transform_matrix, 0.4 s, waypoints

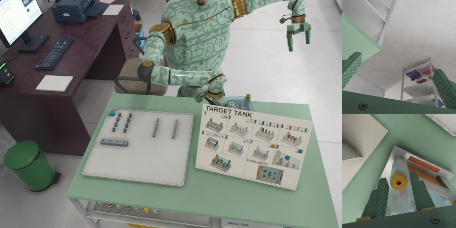R 491 -195 114, -1 2 -100, -99 -12 1, 33. L 428 378 231, 38 0 -92, 0 100 0, 110. Base. Camera 1189 -738 1056, -62 28 -73, 49 87 -8
right matrix: 0.123 -0.992 -0.008 0.491 -0.992 -0.123 0.019 -0.195 -0.020 0.005 -1.000 0.114; gripper: 0.033
left matrix: -0.923 -0.003 0.384 0.428 -0.004 1.000 -0.003 0.378 -0.384 -0.004 -0.923 0.231; gripper: 0.110
base: 0.000 0.000 0.000

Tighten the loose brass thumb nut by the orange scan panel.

right matrix: 0.091 -0.996 -0.007 0.491 -0.996 -0.091 0.019 -0.196 -0.019 0.006 -1.000 0.114; gripper: 0.000
left matrix: -0.926 0.003 0.378 0.428 0.003 1.000 -0.002 0.378 -0.378 -0.001 -0.926 0.231
base: 0.000 0.000 0.001
